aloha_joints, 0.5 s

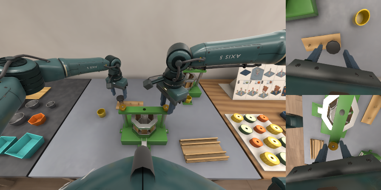R joints 112 33 -106 115 -75 79 -39, 386 -98 205, 0 0 -100, 89 45 0, 39. L joints 93 22 -108 66 -80 76 21, 572 143 100, 0 0 -100, 36 93 0, 68. Torso joints 444. Base. Head 0 43. Camera 112 0 528, 73 0 -68, 0 -100 0
[1.622, 0.380, -1.883, 1.153, -1.402, 1.323, 0.371, 0.62, 1.952, 0.573, -1.855, 1.999, -1.308, 1.383, -0.679, 0.36, 0.444, 0.000, 0.000, 0.000, -0.001, 0.750]

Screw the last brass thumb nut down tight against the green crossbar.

[1.621, 0.380, -1.884, 1.153, -1.402, 1.322, 0.372, 0.62, 1.900, 0.586, -1.799, 1.997, -1.332, 1.425, -1.422, 0.00, 0.445, 0.000, 0.000, 0.000, -0.001, 0.750]
